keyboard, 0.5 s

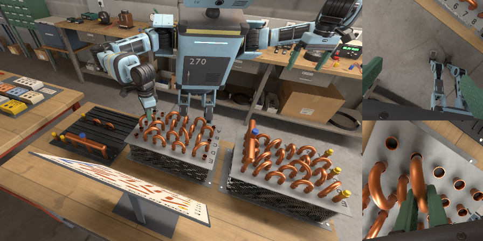R -125 496 563, 1 100 0, -42 0 91, 14. L 508 265 637, 0 100 0, -100 0 -4, 110. Base. Camera 705, 3 67 74, 100 -5 0

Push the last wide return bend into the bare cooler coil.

R> d1 f11 s2 x14
